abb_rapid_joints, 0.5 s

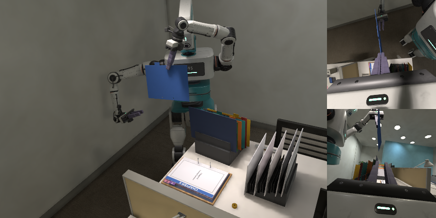R joints 22 83 -91 87 35 100 18, 296 -341 968, 45 79 42, 88 -48 -2, 20. L joints 140 4 -92 65 -37 90 -48, 362 -107 1308, 2 -36 -93, -88 44 -19, 0. Torso joints 369. Base. Camera 1846 84 1891, -86 -15 -50, -11 99 -11
T_ROB_R: MoveAbsJ [22.3,82.9,-90.9,87.1,35.4,100.0,17.9], vmax, fine, tool0;
T_ROB_R: g_MoveTo 20.3;
T_ROB_L: MoveAbsJ [140.5,3.6,-92.1,65.3,-36.7,90.0,-47.9], vmax, fine, tool0;
T_ROB_L: g_MoveTo 0.5;
Set_torso [369.0];
Set_base [0.0,0.0,0.0];

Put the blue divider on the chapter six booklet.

T_ROB_R: MoveAbsJ [22.6,83.7,-90.5,89.0,34.8,99.0,16.8], vmax, fine, tool0;
T_ROB_L: MoveAbsJ [128.9,0.6,-96.7,70.3,-38.0,79.5,-48.7], vmax, fine, tool0;
T_ROB_L: g_MoveTo 0.0;
Set_base [0.1,-0.1,0.0];
